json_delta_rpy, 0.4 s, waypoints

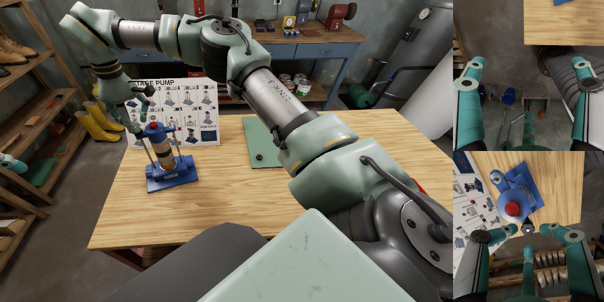R 602 -61 285, 0 0 -100, -24 97 0, 42, tips 0 -29 147, 25 15 146, -25 14 146. L 438 217 395, 0 0 -100, 0 -100 0, 142, tips 0 82 147, 71 -41 147, -71 -41 147. Base. Head -35 48. Camera 92 -44 639, 55 -38 -74, -57 -82 0

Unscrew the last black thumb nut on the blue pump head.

{"right": {"position": {"x": 0.7, "y": -0.6, "z": -9.9}, "rotation": {"roll": -0.1, "pitch": 0.0, "yaw": -34.5}, "grip": 0.21, "thumb": {"thumb_x": 0.0, "thumb_y": 7.3, "thumb_z": 0.0}, "index": {"index_x": -5.5, "index_y": -3.3, "index_z": 0.0}, "middle": {"middle_x": 5.4, "middle_y": -2.8, "middle_z": 0.0}}, "left": {"position": {"x": 0.2, "y": 0.1, "z": -0.1}}}
